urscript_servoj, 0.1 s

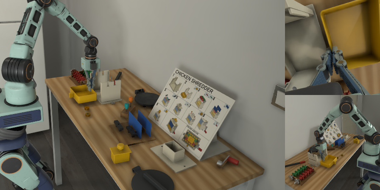R joints -53 36 -35 109 28 45 92, 447 194 57, -1 -2 -100, -100 0 1, 2. Torso joints 380. Base. Camera -181 -1383 827, 48 77 -43, 86 -50 7
servoj([-0.9258, 0.6323, -0.6150, 1.9046, 0.4901, 0.7808, 1.6067])
rq_move(251)
set_torso([0.380])
set_base([0.000, 0.000, 0.0000])

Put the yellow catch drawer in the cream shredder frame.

servoj([-0.9138, 0.6396, -0.6102, 1.8935, 0.4961, 0.7850, 1.6020])
rq_move(255)
